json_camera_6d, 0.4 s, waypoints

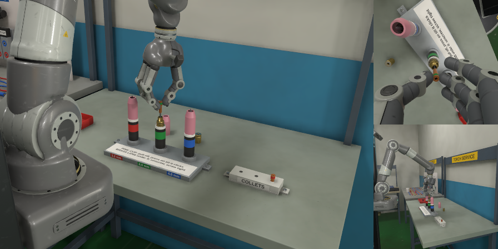R -76 -75 1087, -10 92 38, -90 9 -43, 9, tips 0 -16 177, 30 23 178, 0 16 179, -30 23 178. Camera 570, 3 -91 -41
{"arm": {"position": [-0.076, -0.075, 1.087], "rotation": [0.428, 0.387, -0.817, -0.899, 0.086, -0.430], "gripper": 0.009, "thumb": [0.000, -0.016, 0.177], "index": [0.030, 0.023, 0.178], "middle": [0.000, 0.016, 0.179], "ring": [-0.030, 0.023, 0.178]}}

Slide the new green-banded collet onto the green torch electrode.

{"arm": {"position": [-0.077, -0.046, 1.100], "rotation": [0.427, 0.388, -0.816, -0.899, 0.088, -0.429], "gripper": 0.000, "thumb": [0.000, -0.015, 0.175], "index": [0.030, 0.023, 0.178], "middle": [0.000, 0.011, 0.177], "ring": [-0.030, 0.023, 0.178]}}
